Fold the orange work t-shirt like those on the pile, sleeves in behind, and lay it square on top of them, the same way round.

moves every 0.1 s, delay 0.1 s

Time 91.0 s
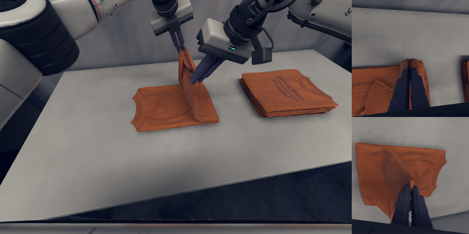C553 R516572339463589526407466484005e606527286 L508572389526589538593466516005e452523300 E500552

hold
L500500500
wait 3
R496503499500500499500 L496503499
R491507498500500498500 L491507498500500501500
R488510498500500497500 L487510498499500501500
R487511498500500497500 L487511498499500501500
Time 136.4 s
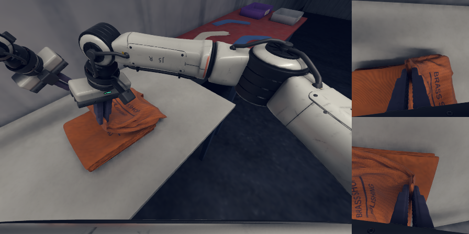C553 R441595317461592502430472434007e540538298 L404595356504588547567463564008e370532256 E500552

R504500502 L506500504500501500500 B500500510
R505500503499501500500 L507500505500502500500 B500500511
R507500503499502500500 L509500506500502500500 B500500512
R508499504500502500500 L511500507500502500500 B500500513
R509499505500502500500 L512500507500502500500 B500500514
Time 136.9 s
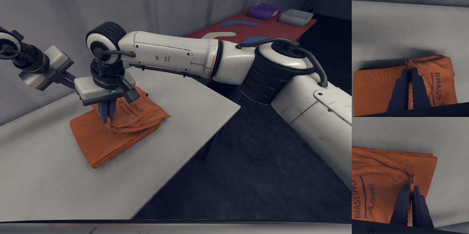C553 R444595318461592503429472436007e543538298 L409595359505588547569463562008e372531260 E500552

R509500505500503500500 L513500507500502500500 B500500515
R510500505500503500500 L514499508500503499500 B500500517
R511500505500503500500 L515499509500503500500e508494512 B500500518
R512500506500503500500 L516500510500503500500 B500500519
R513500506500503500500 L519499510500503500500 B500500520
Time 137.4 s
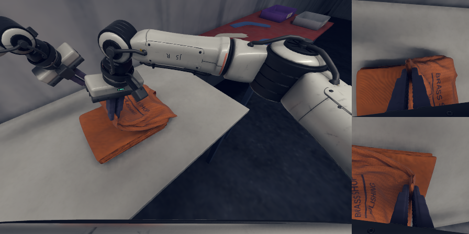C553 R449595321462592505425472440007e548537299 L416595364508588547572463558008e376530266 E500552

R514499506500503500500 L519500510500504500500 B500500520
R515500506499503500500 L521500511500504500500 B500500521
R516500506499504500500 L522500511500504500500 B500500522
R516500506500504500500 L522500510500504500500 B500500523
R517500506500504500500 L523500510501504500500 B500500523
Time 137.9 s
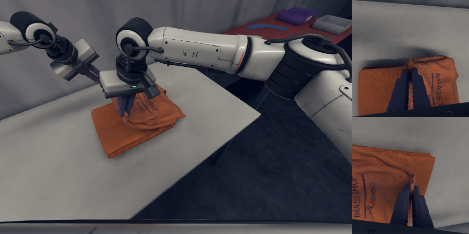C553 R457595325462592507421472445007e555537300 L427595369511588546576463553008e382529274 E500552

R518500506500504500500 L524499511501504500500 B500500524
R518500506500504500500 L525499511500504500500 B500500524
R518500506500504500500 L526500510500505500500 B500500524
R519500505499505500500 L527500510500505500500 B500500524
R519500505500505500500 L527500510500504499500 B500500525
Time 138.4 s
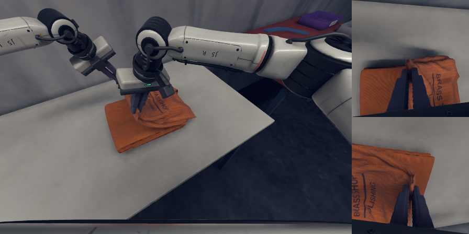C553 R467595328463592511417472452007e564537300 L441595375515588545581463546008e389529282 E500552

R519500505500505500500 L527499509500504499500 B500500525
R520500505500504500500 L527499509501505500500 B500500525
R520500504500504500500 L528500508501505500500 B500500524
R520500504500505500500 L528500508500505500500e520498513 B500500524
R520500503499505500500 L528500507500505500500 B500500524
